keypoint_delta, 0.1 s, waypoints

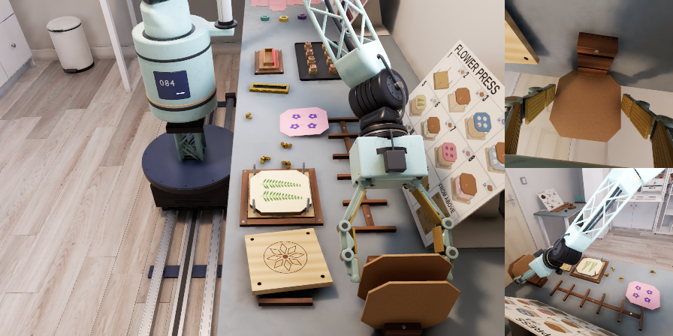R 227 592 392, -1 53 -85, 100 -1 -1, 139. Base. Camera 674, -3 65 76, 100 4 0

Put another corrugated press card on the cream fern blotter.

R499483502507502503487504501 B500500500
